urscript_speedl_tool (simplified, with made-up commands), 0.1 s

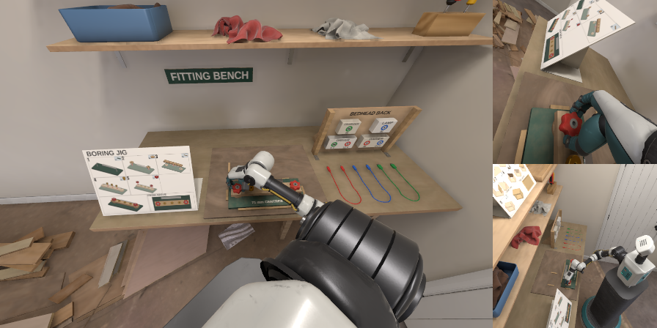R -43 624 445, 0 100 0, -90 0 44, 40, tips 15 17 124, 24 73 125, 5 72 125, -10 42 57, -22 41 52. Base. Head -42 46. Camera 699, 0 72 69, 100 0 0

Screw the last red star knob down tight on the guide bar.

speedl(in_tool([-0.004, 0.002, 0.000, 0.01, 0.00, 0.83]), a=5)
rq_move(188)
set_thumb([0.000, 0.000, 0.000])
set_index([0.000, 0.000, 0.000])
set_middle([0.000, 0.000, 0.000])
set_ring([-0.010, 0.008, -0.004])
set_little([-0.003, 0.008, -0.009])
set_base([0.000, 0.000, 0.00])
set_head([0.00, 0.00])
